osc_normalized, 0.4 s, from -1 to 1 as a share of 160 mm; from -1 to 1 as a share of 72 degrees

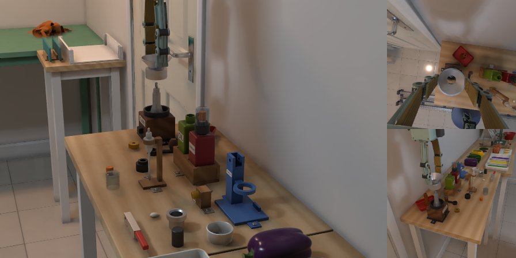R 805 358 241, 0 0 -100, 0 -100 0, 86. Camera 334 -1184 629, 33 88 -35, 94 -35 1

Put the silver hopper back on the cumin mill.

[0.000, 0.001, -0.124, 0.000, 0.000, 0.000, 0.08]
